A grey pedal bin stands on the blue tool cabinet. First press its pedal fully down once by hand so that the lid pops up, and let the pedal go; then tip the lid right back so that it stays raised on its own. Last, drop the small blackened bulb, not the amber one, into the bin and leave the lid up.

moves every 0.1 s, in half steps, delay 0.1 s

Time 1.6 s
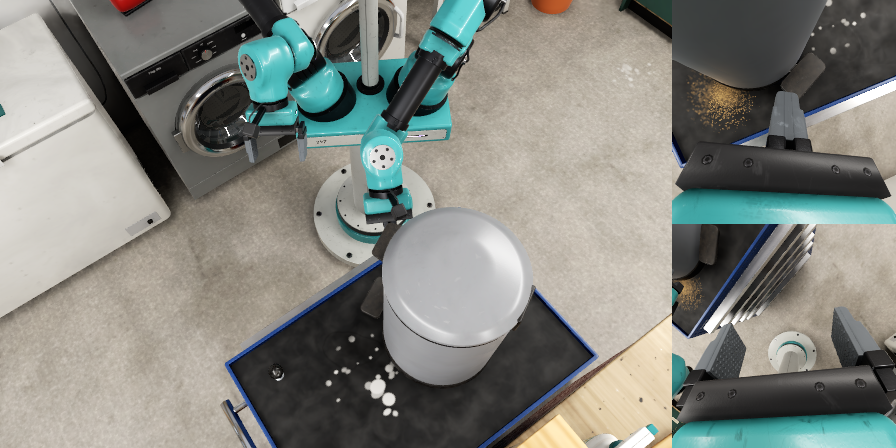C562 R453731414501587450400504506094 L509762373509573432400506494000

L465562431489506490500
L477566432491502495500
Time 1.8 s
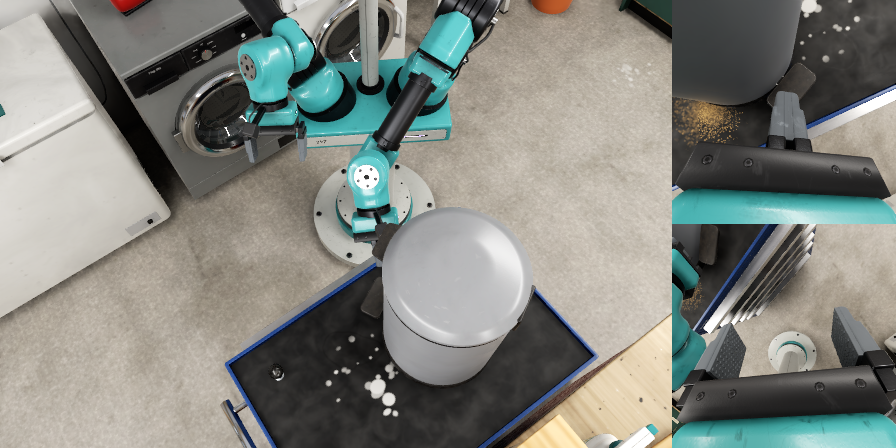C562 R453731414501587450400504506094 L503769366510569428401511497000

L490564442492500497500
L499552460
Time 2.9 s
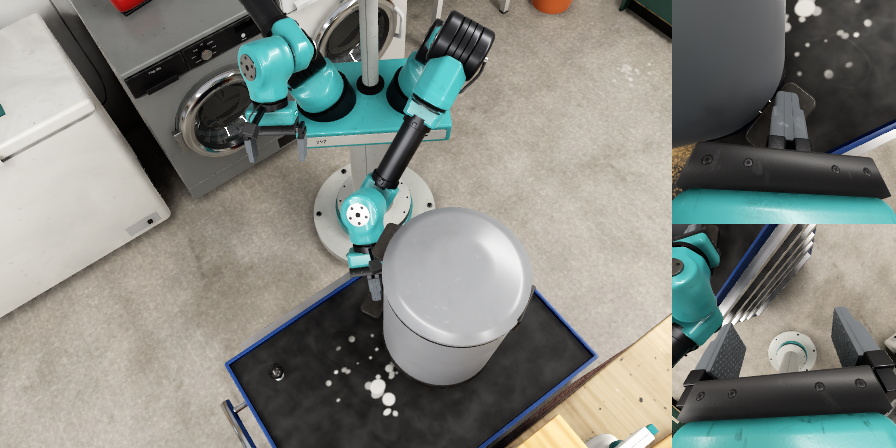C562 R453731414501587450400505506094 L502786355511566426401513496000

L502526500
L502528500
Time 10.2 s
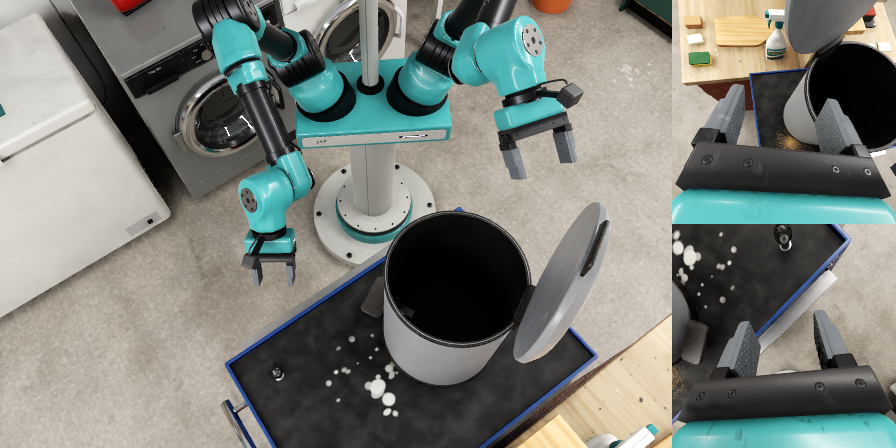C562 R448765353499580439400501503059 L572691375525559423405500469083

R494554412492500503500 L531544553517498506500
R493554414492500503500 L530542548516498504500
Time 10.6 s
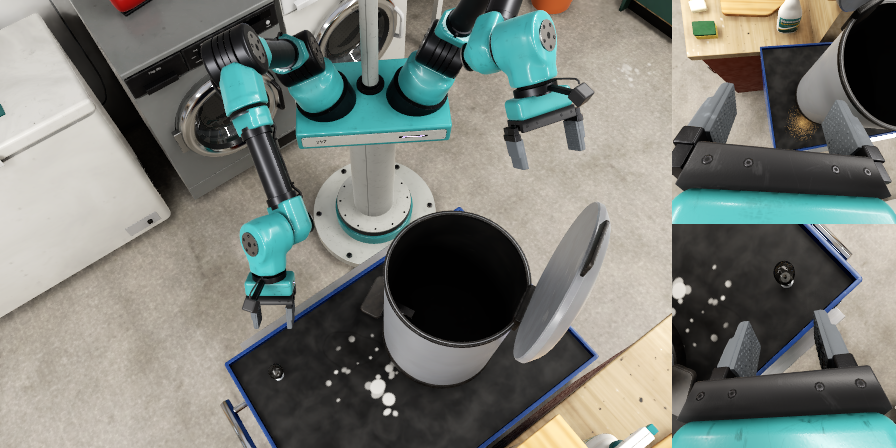C562 R447775336498577436400500503059 L578699385523567430405500468094

R496534451 L515520524508500503500
R498518473498500500500 L507512511506500503500
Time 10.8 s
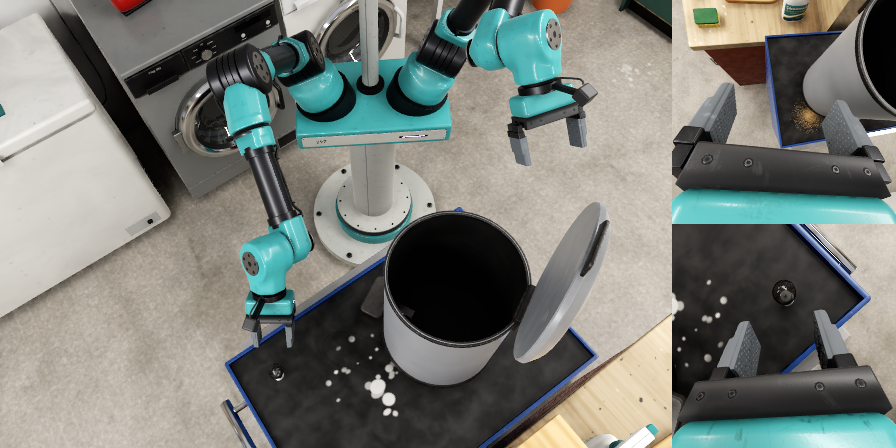C562 R446782328498575434400500503059 L581703390522571433405500468094

hold
hold
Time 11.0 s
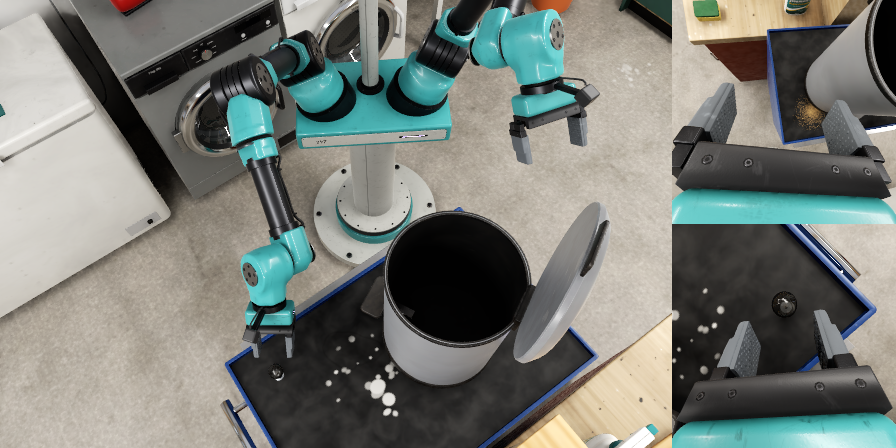C562 R446783326498575434400500503059 L581704390521572434405499468094

hold
hold
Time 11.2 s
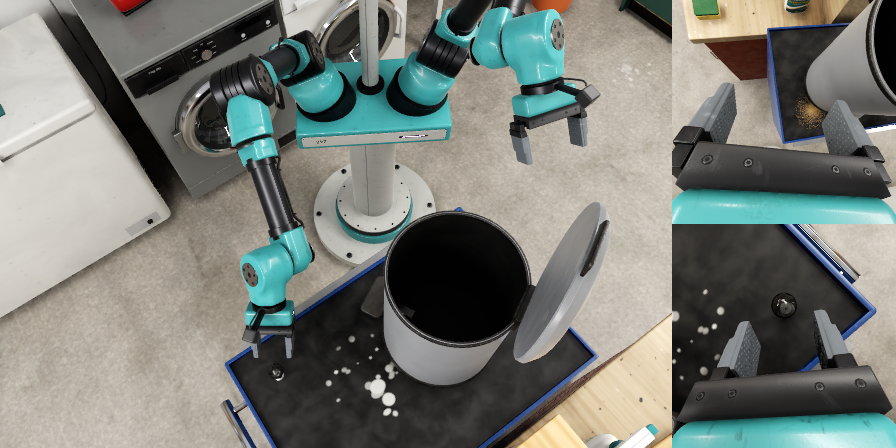C562 R446783326498575434400500503059 L581704390521572434405499468094

hold
R501520480
R499540462
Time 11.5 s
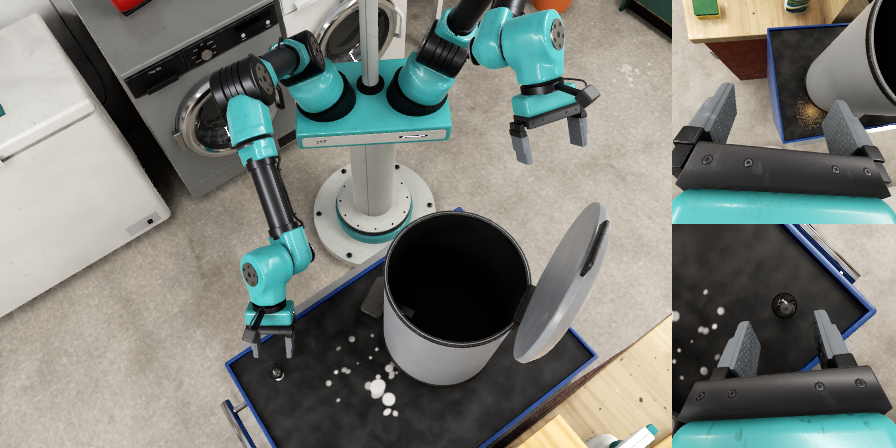C562 R446783325498575434400500503059 L581704390521572434405499468094

R498550455 L500500500
R499544460500500500469
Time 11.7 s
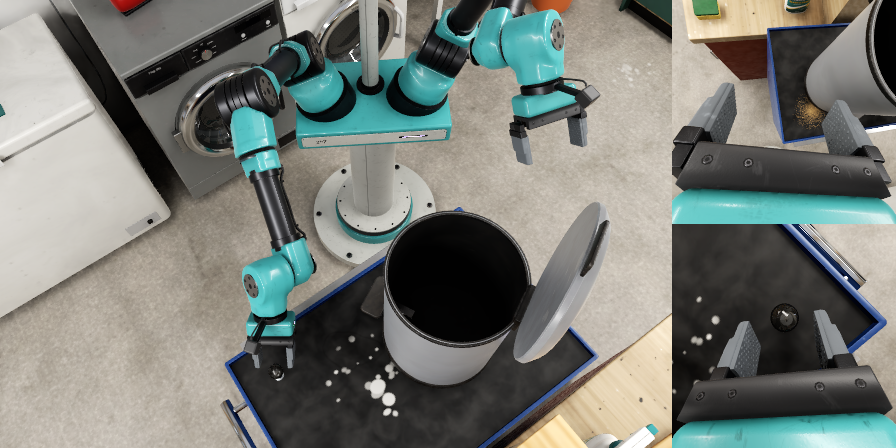C562 R446789320498575434400500503059 L581704390521572434405499468094

R500540468
R499528476498500502500
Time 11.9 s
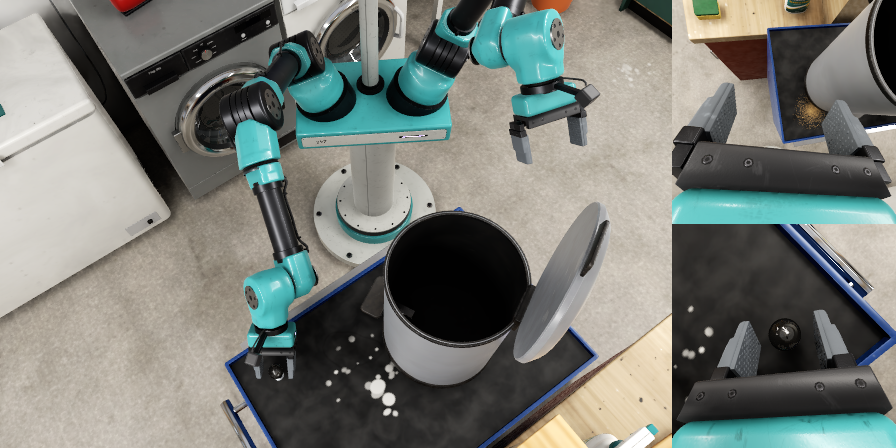C562 R446794315499575434400500503049 L581704390521572434405499468094

R498514486
R499504496500500500500
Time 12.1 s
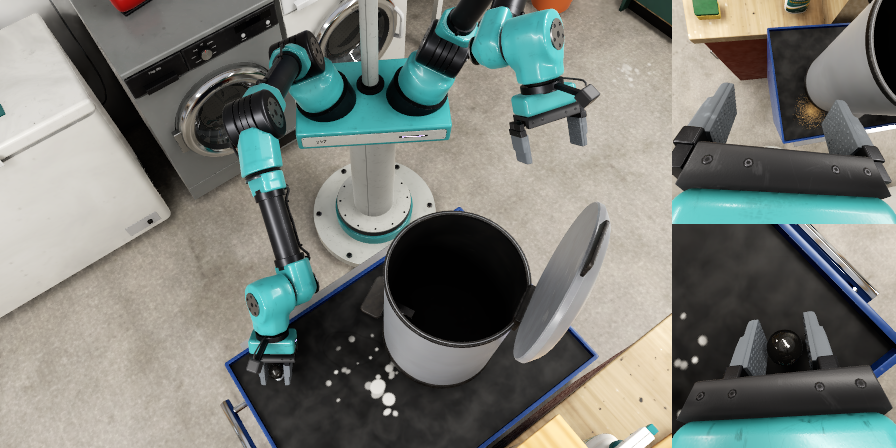C562 R446796314498575434400500503036 L581704390521572434405499468094

hold
hold
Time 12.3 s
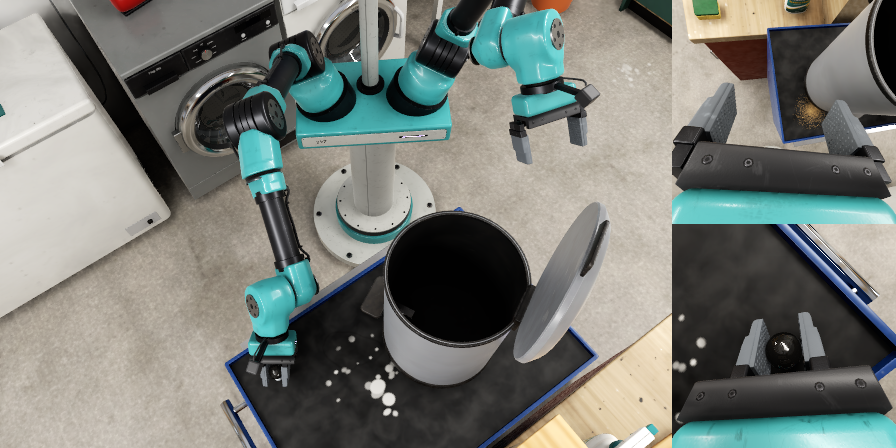C562 R445796313498575434400500503031 L581704390521572434405499468094

R500500500500500500496
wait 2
R501470504
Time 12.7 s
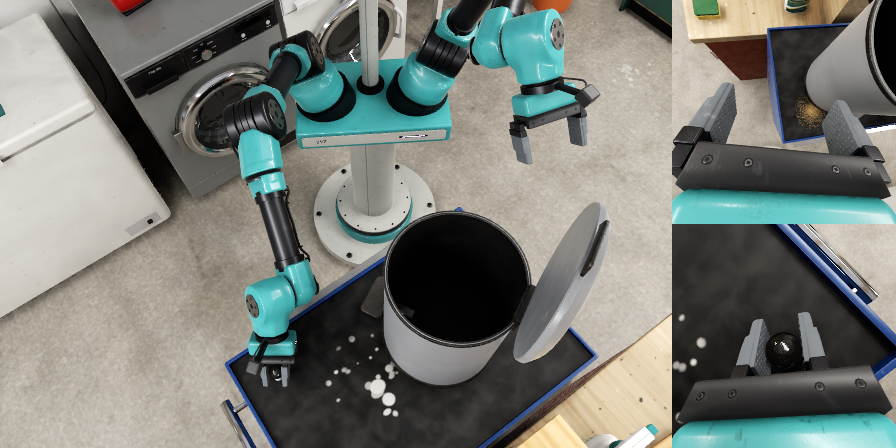C562 R445796313498575434400500503031 L581704390521572434405499468094

R503440506498500500500
R507420509
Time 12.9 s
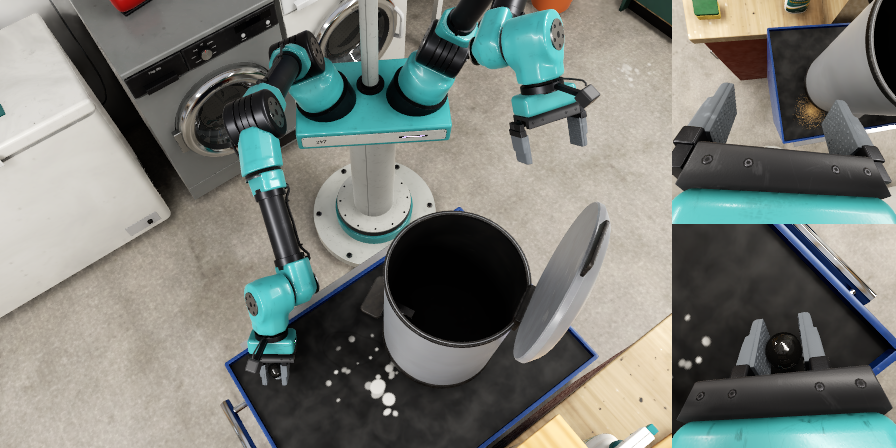C562 R446792314498575433400500503031 L581704390521572434405499468094

R511418510498502502500
R518408513
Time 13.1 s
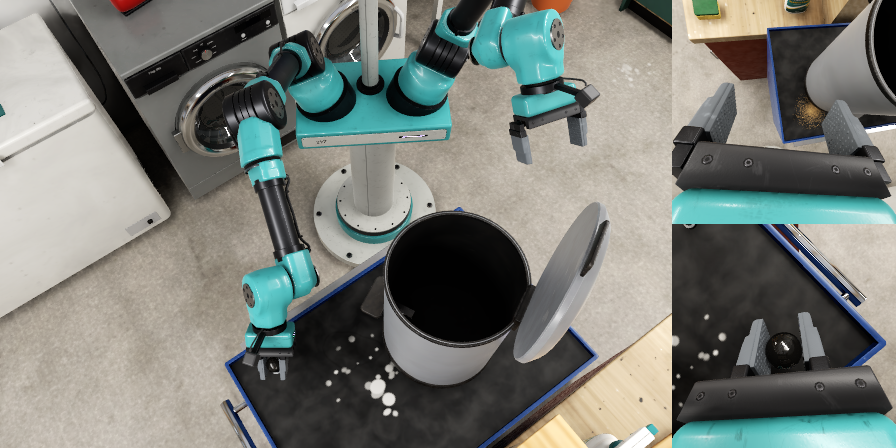C562 R446783315498574433400500503031 L581704390521572434405499468094

R524404513498500500500
R534398517498498500500
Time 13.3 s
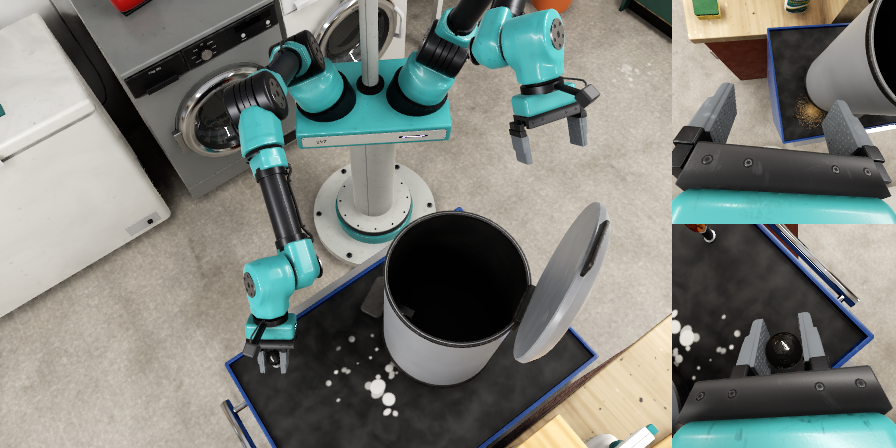C562 R449770317497573432400500503031 L581704390521572434405499468094

R538398517498498500500
R542398518496498499500
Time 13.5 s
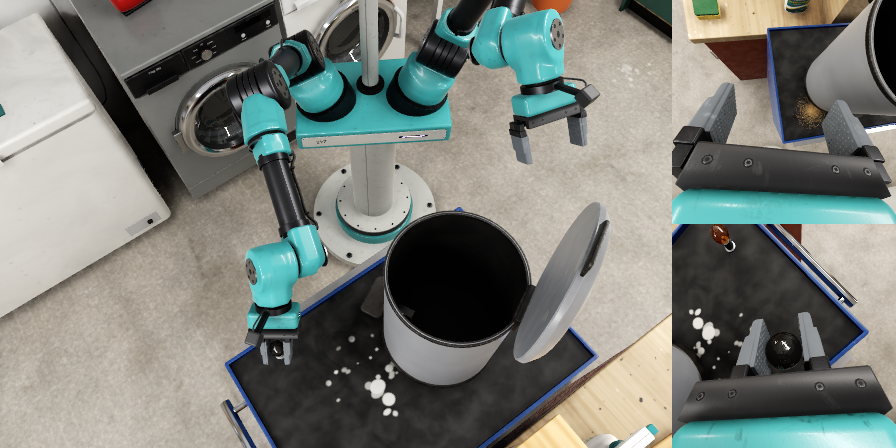C562 R452762318498573431400500503031 L581704390521572434405499468094

R544404516496496499500
R550404517496496499500
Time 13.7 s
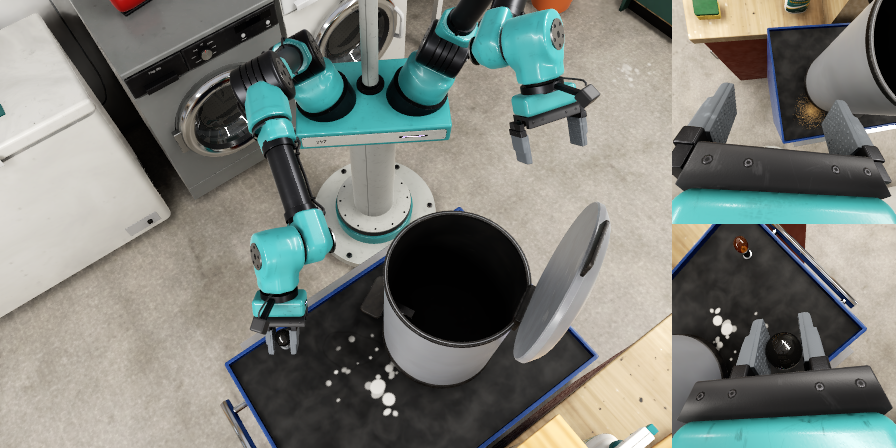C562 R457751320499572430400500502031 L581704390521572434405499468094

R554406519496496499500
R558408520496496499500
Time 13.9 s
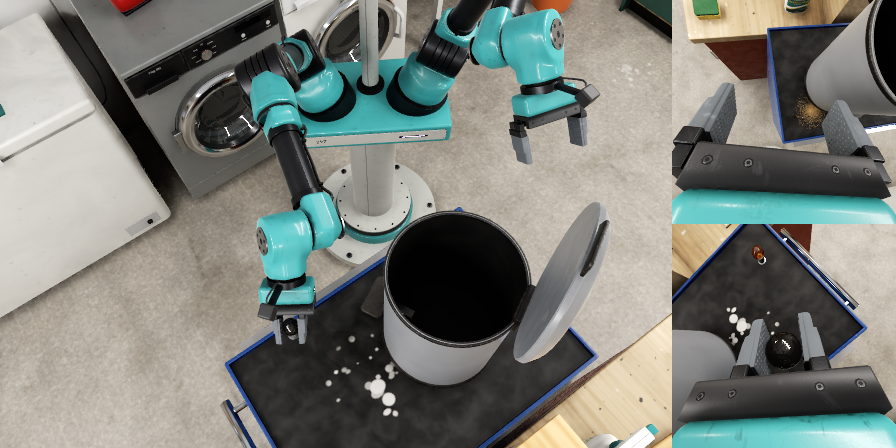C562 R463740322500571429400500500031 L581704390521572434405499468094

R560410520496496499500
R564414521496494499500
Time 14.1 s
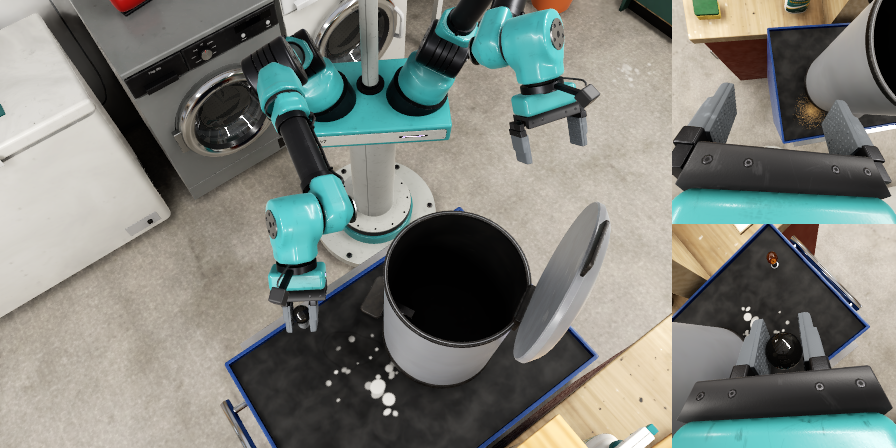C562 R469730324501570428400500499031 L581704390521572434405499468094

R568414521494494499500
R570422519494494499500
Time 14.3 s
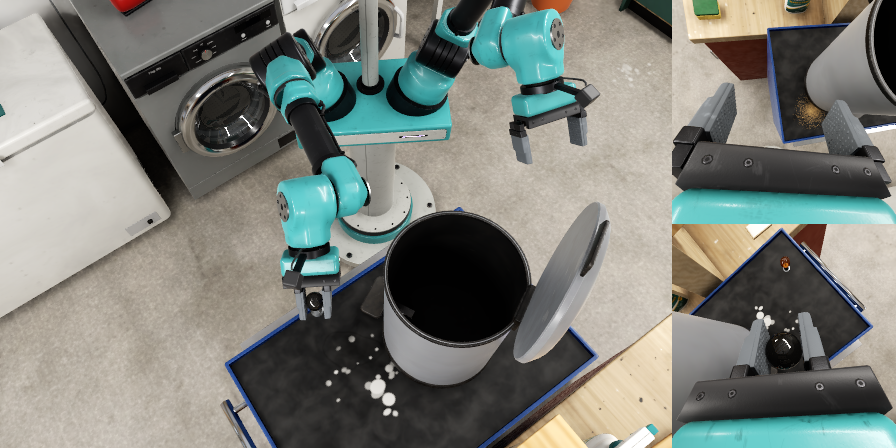C562 R476720327503568427400501496031 L581704390521572434405499468094

R576426520492494499500
R584432521492494499500
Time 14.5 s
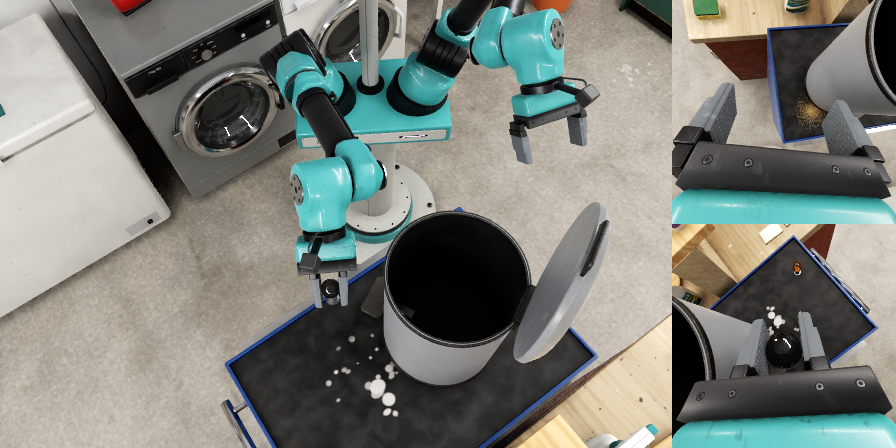C562 R484712329505567426400501494031 L581704390521572434405499468094

R592440522492492499500
R599466517496492501500
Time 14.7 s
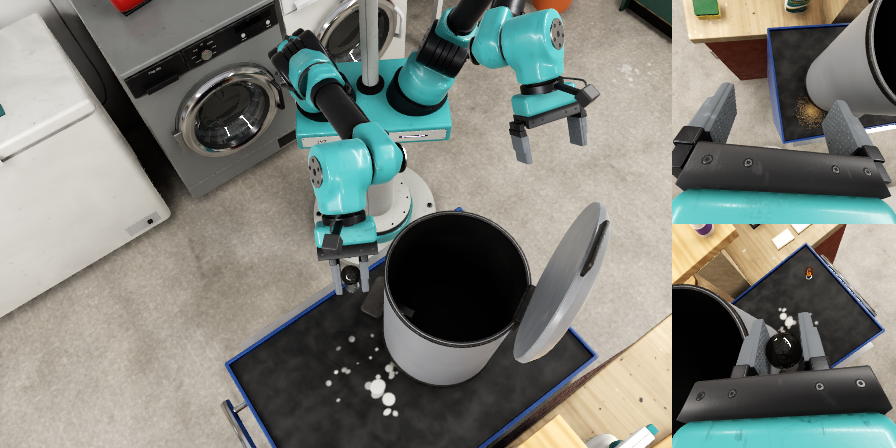C562 R496703332508564423400501491031 L581704390521572434405499468094

R603488516498492502500
R602524510502492502500
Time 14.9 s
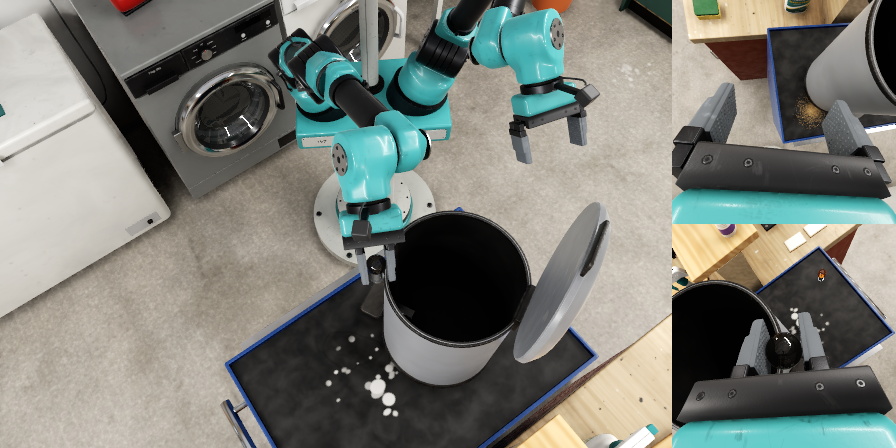C562 R505701333509563423401500489031 L581704390521572434405499468094

R594546505504492503500
R587566498508492503500
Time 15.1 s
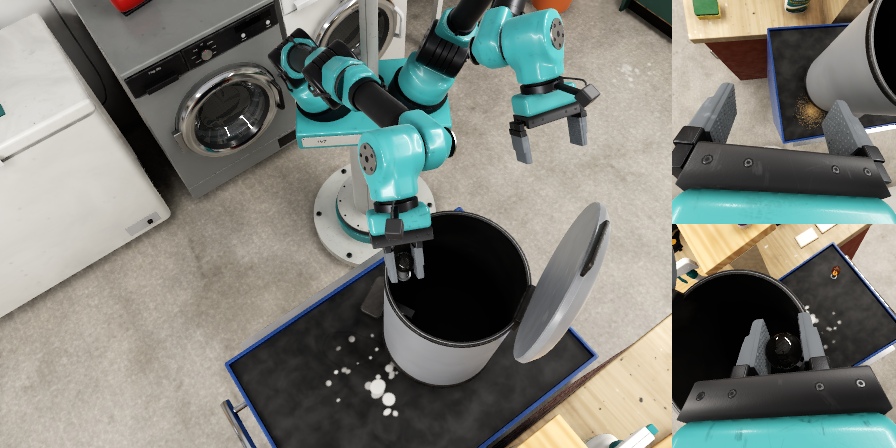C562 R515705334511564424401499486031 L581704390521572434405499468094

R575572498510494503500
R559564498508494503500
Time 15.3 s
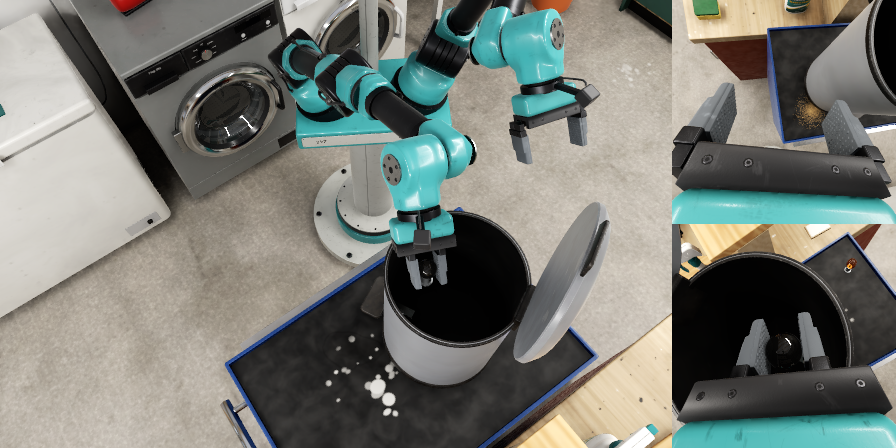C562 R527715334512567427402499482031 L581704390521572434405499468094

R538546499504496501500
R520526499
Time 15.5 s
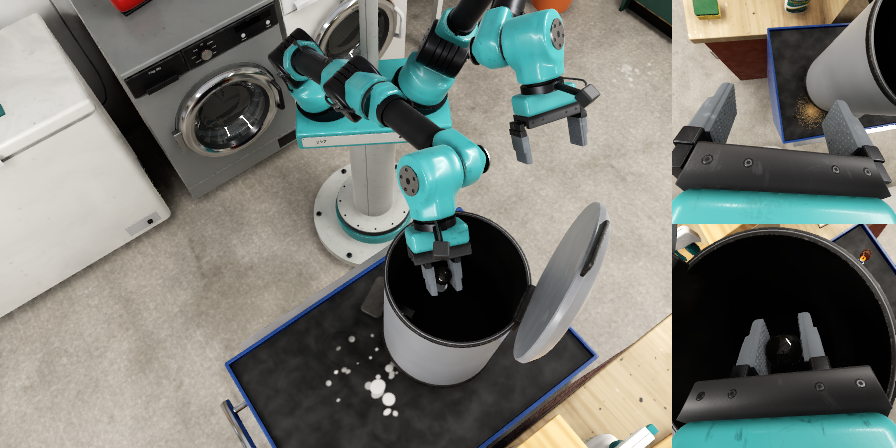C562 R531719334513568428402498481031 L581704390521572434405499468094

hold
R500500500502500500500
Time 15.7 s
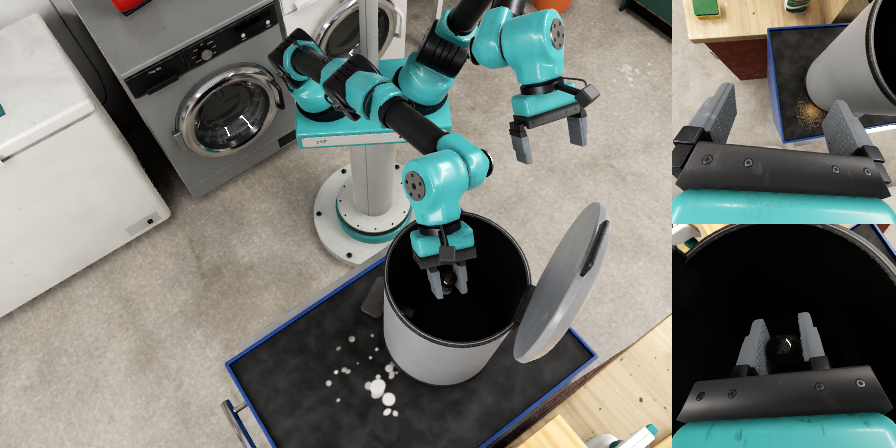C562 R532721333513569428402499481031 L581704390521572434405499468094

hold
hold
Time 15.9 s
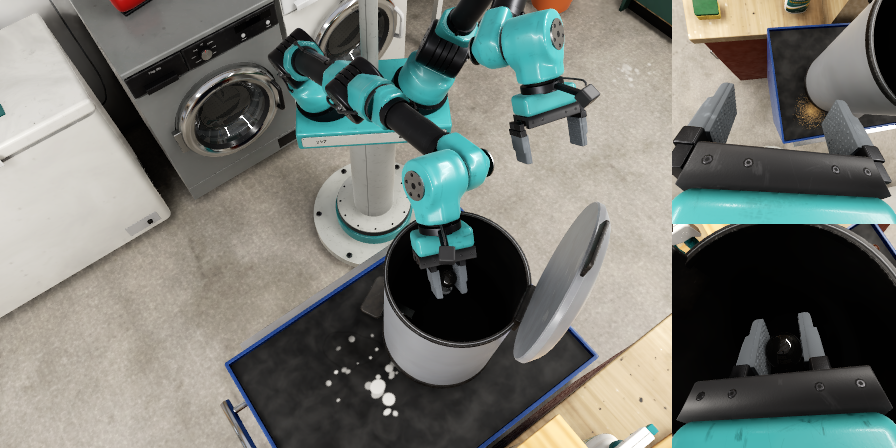C562 R532721333513569429402499481031 L581704390521572434405499468094

R500498500500500500519
R500500500
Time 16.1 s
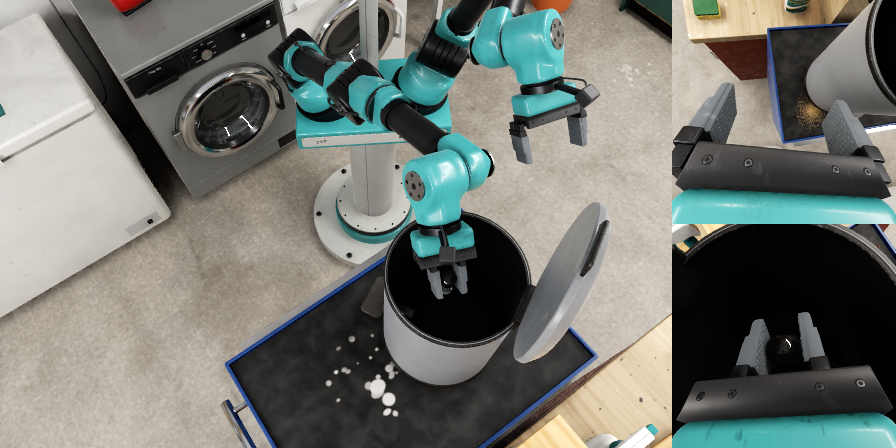C562 R532721334513569429402499481031 L581704390521572434405499468094

hold
hold
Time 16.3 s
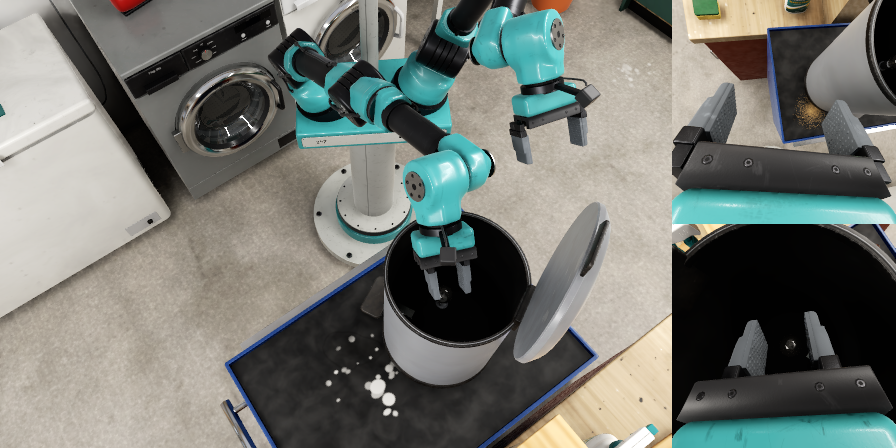C562 R532721334513569429402499481050 L581704390521572434405499468094

R500498502
R488482517501498504500
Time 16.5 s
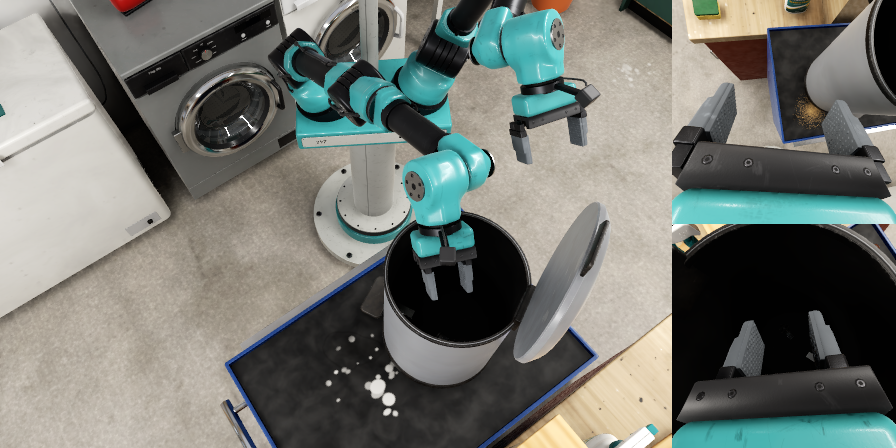C562 R532721334513569429402499481050 L581704390521572434405499468094

R475464533503496508509
R463452552503494508500
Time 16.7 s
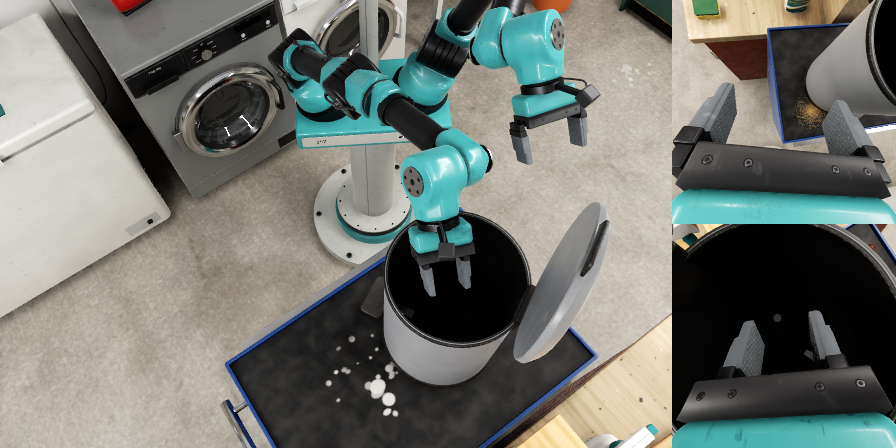C562 R530718336512570430402497480050 L581704390521572434405499468094

R456450561503492508512
R446446569503492508500
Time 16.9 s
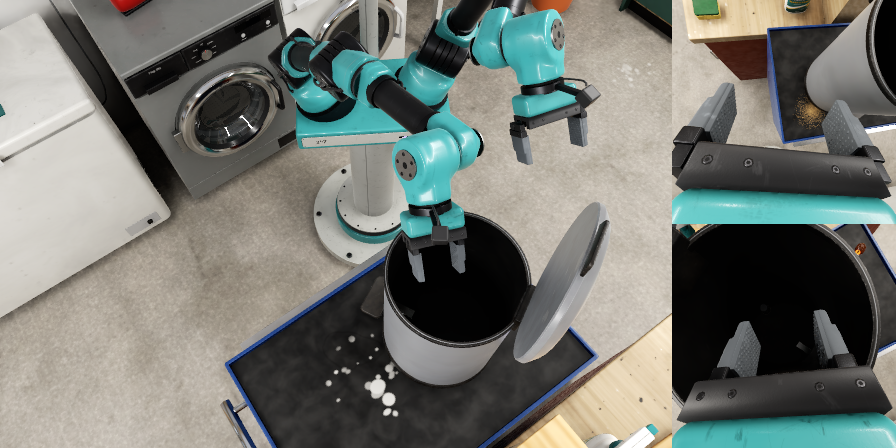C562 R524711344512571431403493476065 L581704390521572434405499468094

R448458570503494508507
R444464575503496506500
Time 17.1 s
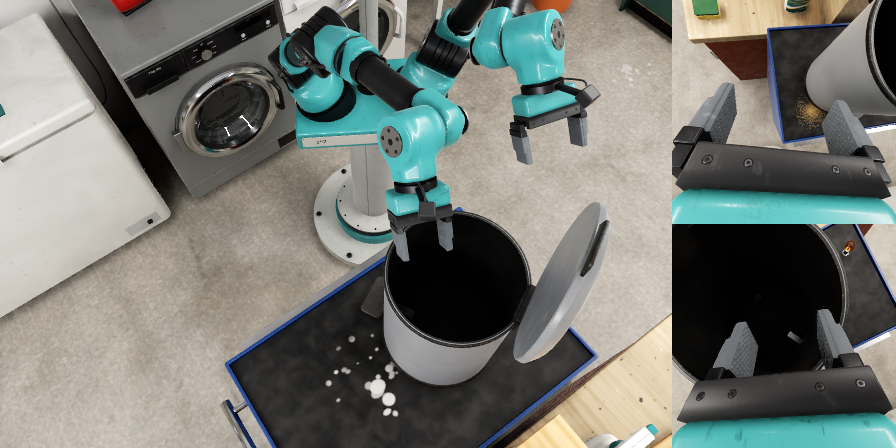C562 R520708349511572432404491474070 L581704390521572434405499468094

R441476577504496503507
R439484577504496501500
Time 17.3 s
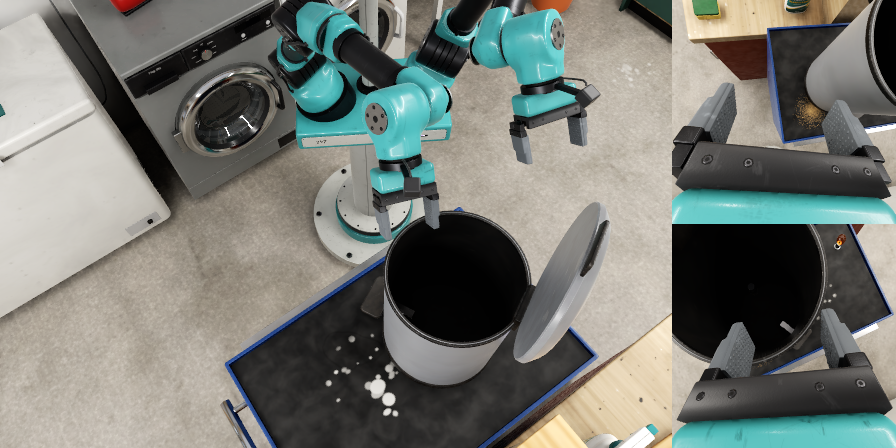C562 R514704358511573433404489473077 L581704390521572434405499468094

R437490576504498499507
R439498577504498499500
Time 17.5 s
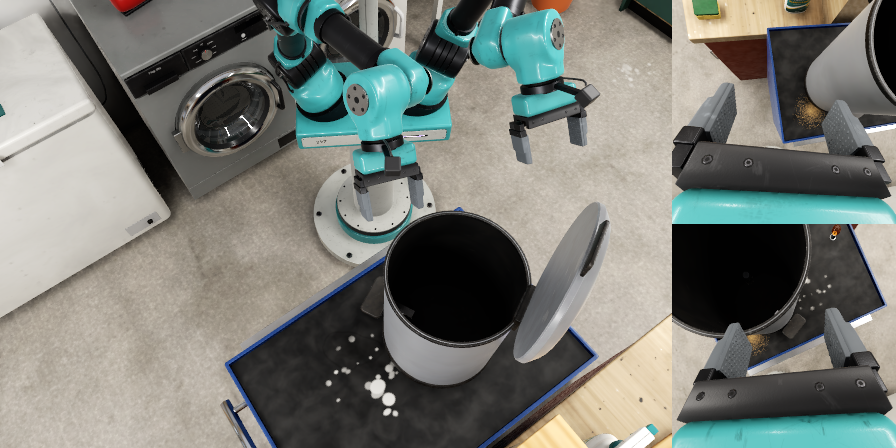C562 R507703366512574433405489471084 L581704390521572434405499468094

R437502576504498497507
R439504577504500497500
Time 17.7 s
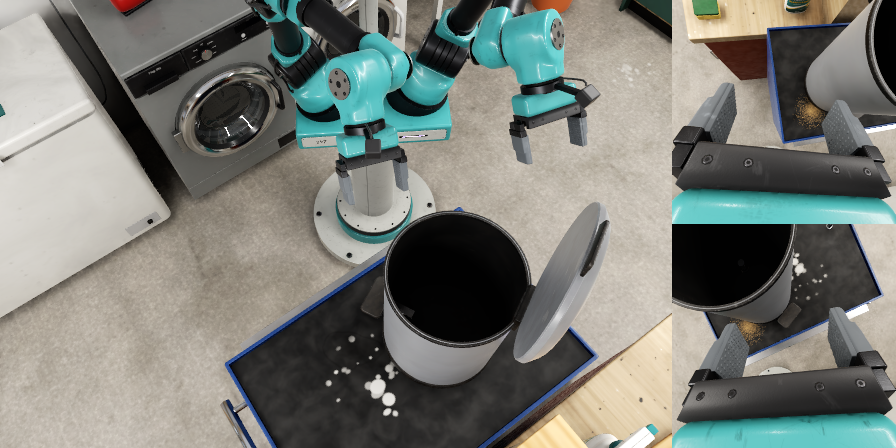C562 R501703375513574434405490471091 L581704390521572434405499468094

R442506573504500497500
R456506557503500496500
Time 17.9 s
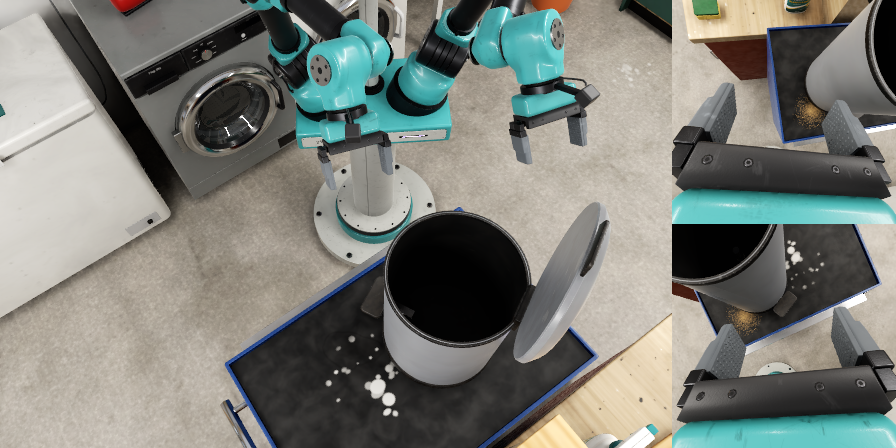C562 R493704385514575435405493470093 L581704390521572434405499468094

R468506540503500496500
R485504522
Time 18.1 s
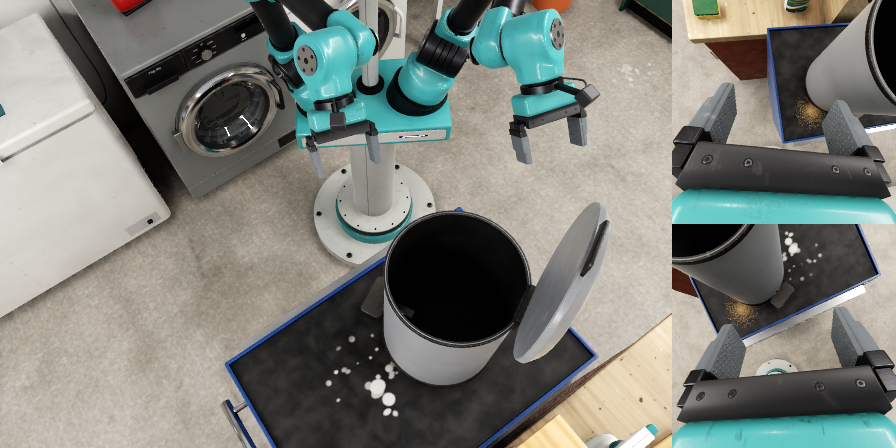C562 R490704389515575436405494471093 L581704390521572434405499468094

hold
hold
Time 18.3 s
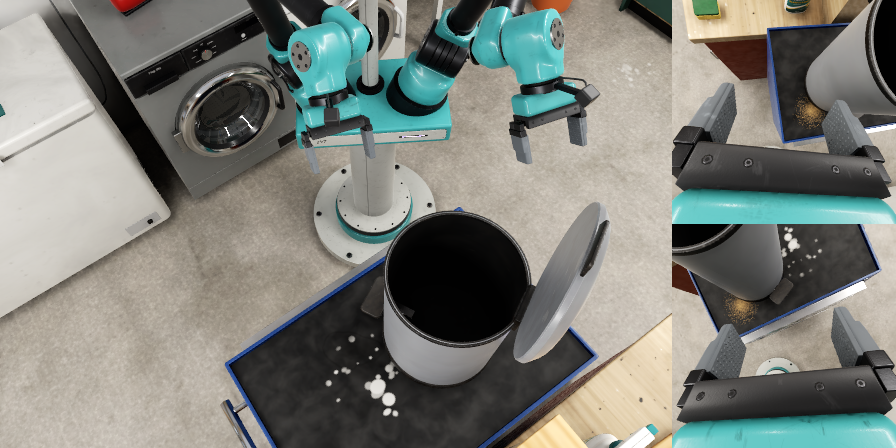C562 R488704391516575436405495470093 L581704390521572434405499468094

hold
hold
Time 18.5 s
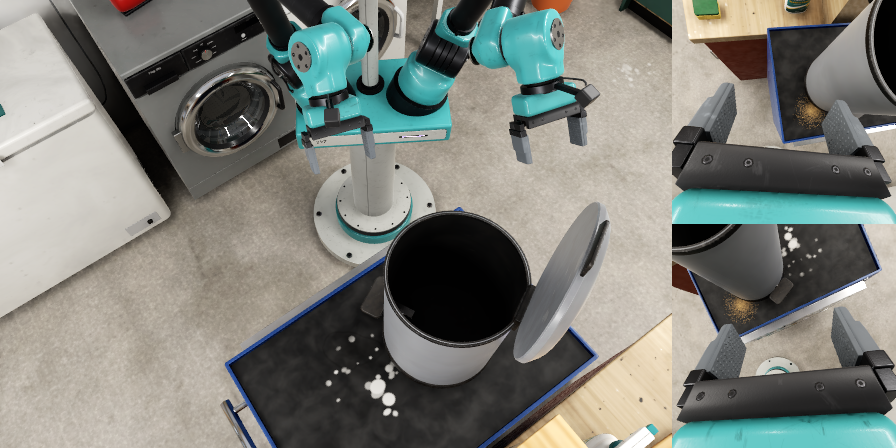C562 R488704391516575436405495470093 L581704390521572434405499468094

hold
hold
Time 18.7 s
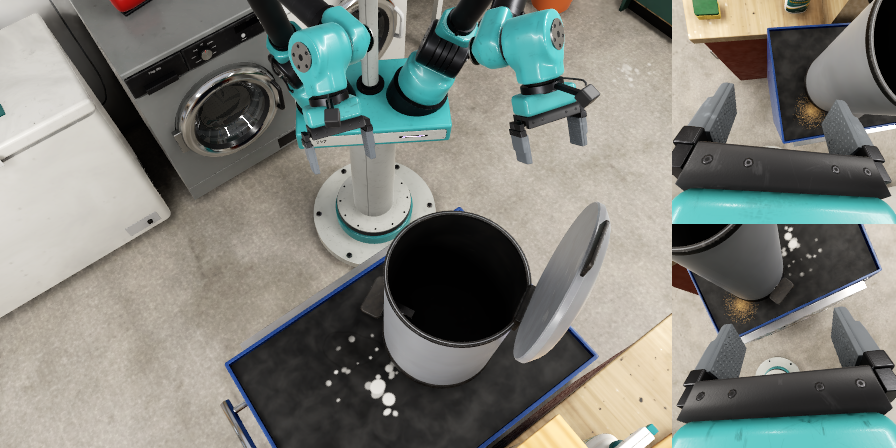C562 R488704391515575436405495470093 L581704390521572434405499468094

hold
hold
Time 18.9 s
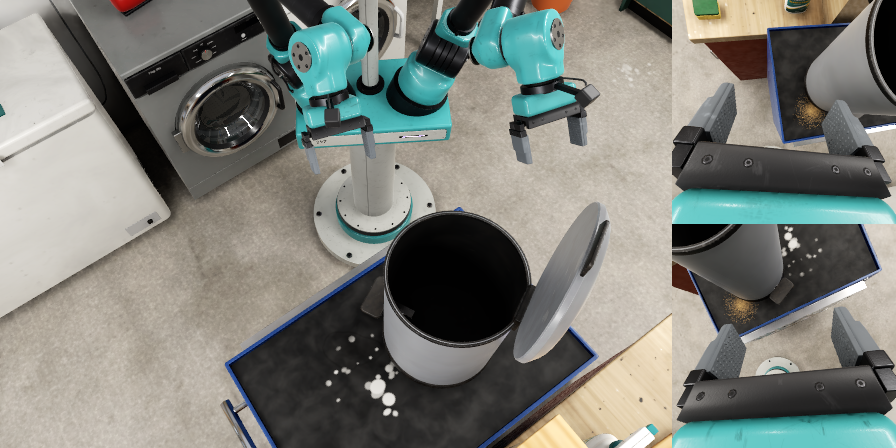C562 R488704391515575436405495470093 L581704390521572434405499468094

hold
